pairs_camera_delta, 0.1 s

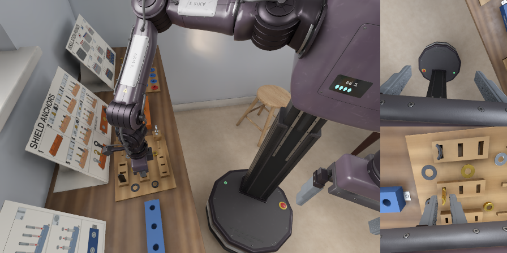R -173 160 724, -4 67 74, -26 -72 64, 20. L 258 149 347, -5 66 75, -92 -32 23, 110. Base. Camera 730, 5 -66 -75

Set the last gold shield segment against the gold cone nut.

R: position x=+1 y=+0 z=+0 rotation rx=+0.0 ry=-0.3 rz=+0.3 grip=-20 | L: position x=+0 y=+0 z=+0 rotation rx=+0.0 ry=-0.1 rz=+0.1
